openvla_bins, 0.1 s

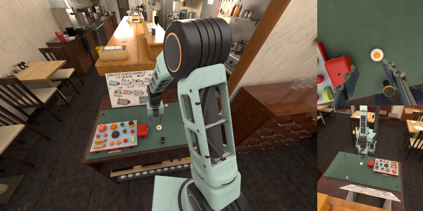R -21 121 733, 0 71 71, 99 -11 11, 61. Base. Camera 707, 0 -70 -71

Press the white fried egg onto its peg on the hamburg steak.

133 132 136 128 128 128 113 128 128 128
